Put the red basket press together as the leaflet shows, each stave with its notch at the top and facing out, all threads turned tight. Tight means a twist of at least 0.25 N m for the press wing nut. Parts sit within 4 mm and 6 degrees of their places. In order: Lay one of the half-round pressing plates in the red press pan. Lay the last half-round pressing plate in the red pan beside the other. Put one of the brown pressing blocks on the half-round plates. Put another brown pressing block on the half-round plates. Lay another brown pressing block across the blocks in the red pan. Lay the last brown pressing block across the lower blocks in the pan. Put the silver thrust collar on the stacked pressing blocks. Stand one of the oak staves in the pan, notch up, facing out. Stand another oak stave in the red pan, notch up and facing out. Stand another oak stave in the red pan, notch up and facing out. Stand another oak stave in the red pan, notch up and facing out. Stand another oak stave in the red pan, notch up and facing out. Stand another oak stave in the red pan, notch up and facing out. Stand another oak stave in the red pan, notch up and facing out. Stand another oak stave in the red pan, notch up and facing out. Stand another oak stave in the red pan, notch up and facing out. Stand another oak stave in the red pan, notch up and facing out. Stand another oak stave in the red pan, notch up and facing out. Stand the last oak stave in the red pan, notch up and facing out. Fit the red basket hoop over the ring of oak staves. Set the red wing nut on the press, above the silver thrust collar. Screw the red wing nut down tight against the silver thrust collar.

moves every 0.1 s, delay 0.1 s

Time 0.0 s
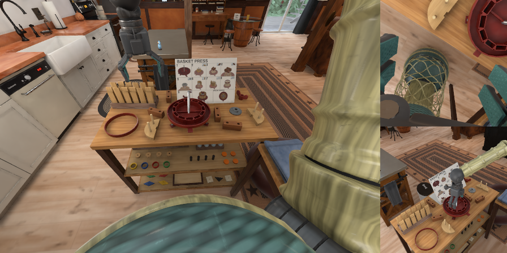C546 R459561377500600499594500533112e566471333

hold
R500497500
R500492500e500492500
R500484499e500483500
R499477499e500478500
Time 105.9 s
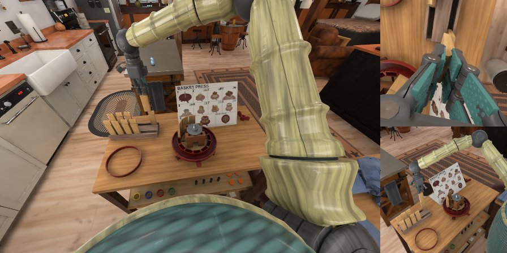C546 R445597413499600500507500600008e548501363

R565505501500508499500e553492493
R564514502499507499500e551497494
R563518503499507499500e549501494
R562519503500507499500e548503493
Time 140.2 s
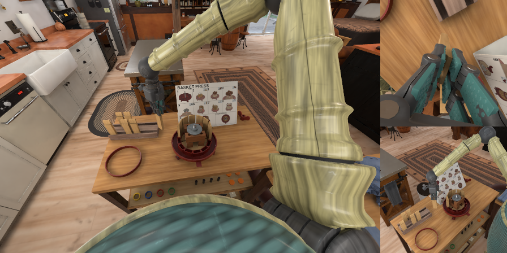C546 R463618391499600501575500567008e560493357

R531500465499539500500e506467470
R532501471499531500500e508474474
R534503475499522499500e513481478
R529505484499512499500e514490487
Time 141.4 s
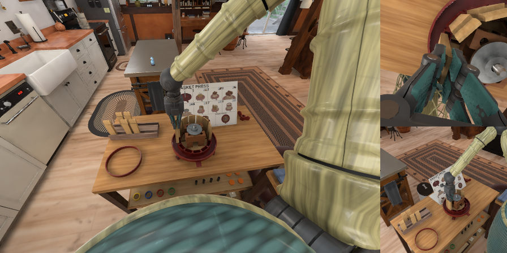C546 R485620373500600500599500515008e568481344

R504502501
R504502502501500500500
R503503502
R501504500
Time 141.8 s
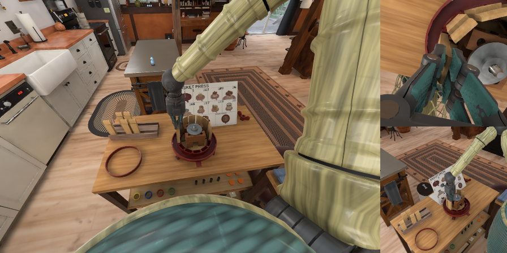C546 R486622374500600501599500515008e568481344

R500504500
R500505500
R500505500
R499505499
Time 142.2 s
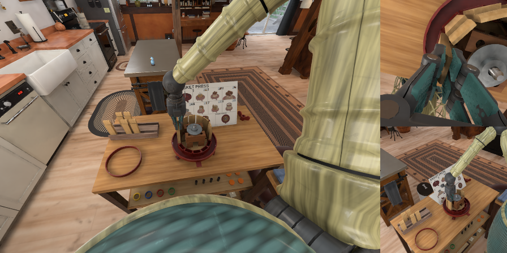C546 R487624374500600501599500515008e567481345

R499505499
R500506499
R500506500
R500505500
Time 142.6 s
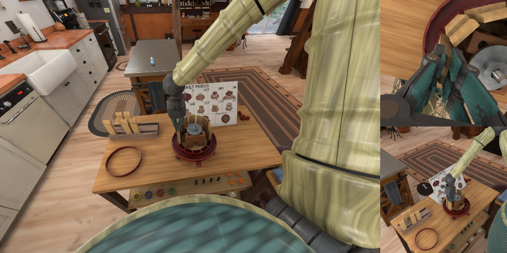C546 R487626374500600501599500515008e565482346

R499505500
R499505500
R500505500
R500505500
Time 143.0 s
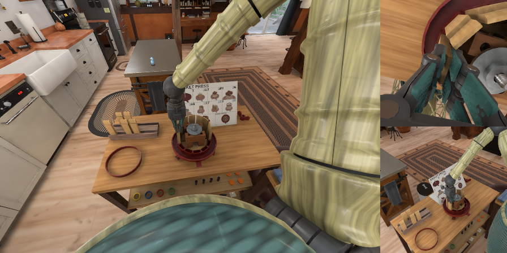C546 R487629374500600501599500515008e563483347

R500506500e501504504
R499506500
R499506500
R500500500
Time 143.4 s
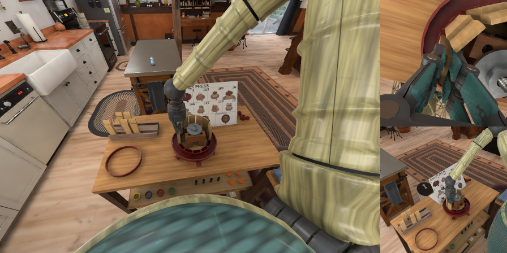C546 R487631374500600500599500515008e563484348

hold
R500500500
hold
hold
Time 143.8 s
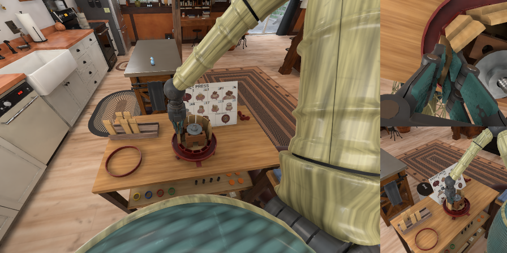C546 R487631374500600500599500515008e563484348

hold
R499500499500500500514
hold
hold
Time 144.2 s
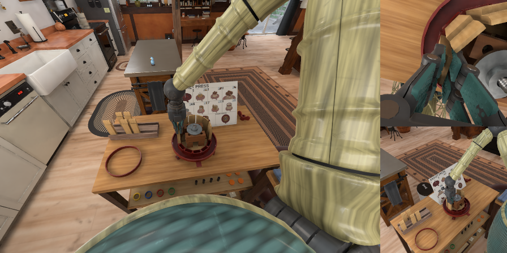C546 R487631374500600500599500515018e563484348

R500499500
hold
R500493500
R499484500
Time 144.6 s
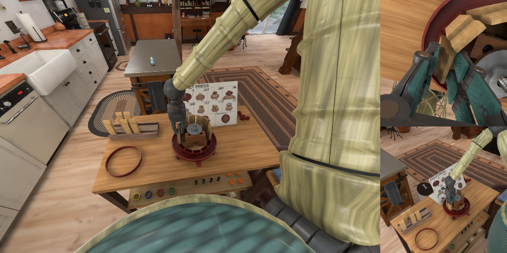C546 R487630374500600500599500515022e564483347

R492471502500498500500e512494491
R483461506500496500508e512495492
R474467509500484500500e506504503
R467481511500469500500e499515517
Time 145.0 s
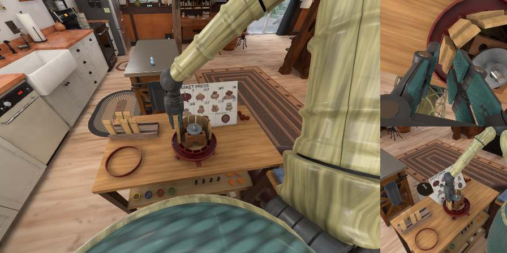C546 R480616377499600501597500526030e568482345

R460495515500461500500e489525528
R454503517500458500500e480531532
R450508517500458500500e473534532
R449509517500459500500e469535530
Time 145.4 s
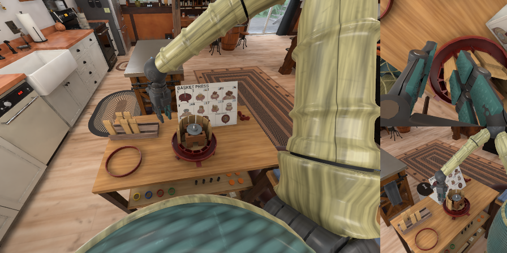C546 R464615382499600500570500571030e560494357

R449510517500459500500e468534527
R450511518501459501500e467535525
R450512518501463501500e465535522
R450513518501468501500e462533518
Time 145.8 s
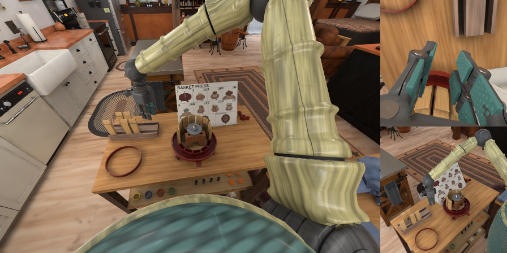C546 R443619391499600500517500599030e545509368

R449514517500479501500e457530512
R449515517e453527507
R459513513e461520503
R473509509e475512501
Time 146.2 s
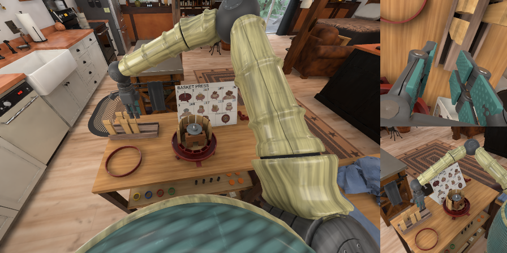C546 R420626399500600499492501600030e527521372

R487504504e488506501
R496501501e496502500
hold
hold
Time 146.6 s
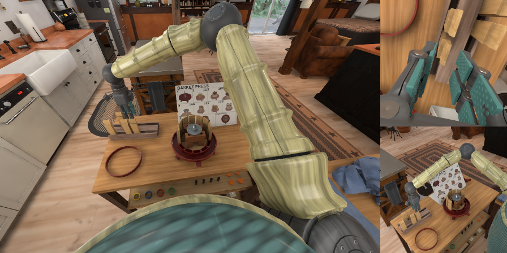C546 R416627400499600499492501600030e524522372

R500508501
R500518501
R500526501500500499500e494514505
R500528501e494514505
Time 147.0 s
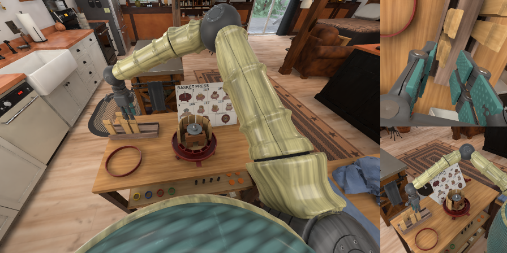C546 R416634401499600499492501600030e522526374

R500522500e496510503
R500512500501500500470e498506502
R500504499e500502501
hold
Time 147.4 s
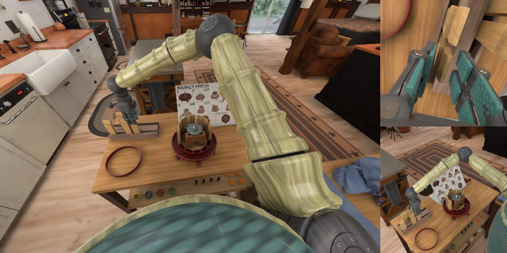C546 R416640401500600500492500600016e521529375

hold
R500499500
R500492500
R500480500
